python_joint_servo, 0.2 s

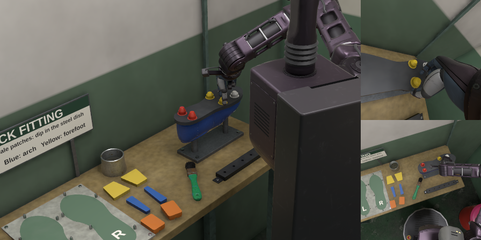R joints 106 22 -120 110 58 -72 113, 517 -36 166, 1 1 -100, 97 -25 0, 27, tips 12 12 104, 13 67 105, 5 37 61, -8 34 53, -18 33 47. Torso joints 700. Base. Camera -838 569 959, 82 -28 -50, -35 -93 -5
arm.servo_j([1.858, 0.377, -2.100, 1.916, 1.014, -1.253, 1.966])
arm.gripper.move(0.027)
arm.move_thumb(0.012, 0.012, 0.104)
arm.move_index(0.013, 0.067, 0.105)
arm.move_middle(0.005, 0.037, 0.061)
arm.move_ring(-0.008, 0.034, 0.053)
arm.move_little(-0.018, 0.033, 0.047)
torso.move(0.700)
base.move(0.000, 0.000, 0.000)

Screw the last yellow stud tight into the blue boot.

arm.servo_j([1.888, 0.410, -2.097, 1.975, 0.959, -1.239, 1.950])
arm.gripper.move(0.030)
arm.move_thumb(0.012, 0.010, 0.104)
arm.move_index(0.013, 0.068, 0.105)
arm.move_middle(0.005, 0.037, 0.062)
arm.move_ring(-0.008, 0.034, 0.055)
